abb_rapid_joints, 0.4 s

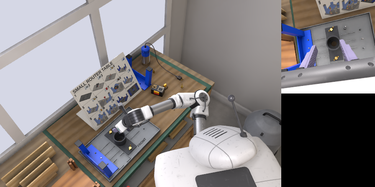R joints 21 100 -64 128 -96 90 69, 566 320 223, 39 37 -84, 64 -77 -5, 60. Torso joints 617. Base. Camera -170 291 1392, 62 -8 -78, -17 -98 -4
MoveAbsJ [21.3,100.2,-64.4,128.1,-95.6,89.6,69.4], vmax, fine, tool0;
g_MoveTo 59.5;
Set_torso [617.2];
Set_base [0.0,0.0,0.0];

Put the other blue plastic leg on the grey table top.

MoveAbsJ [29.9,98.6,-65.7,123.1,-99.0,89.9,55.6], vmax, fine, tool0;
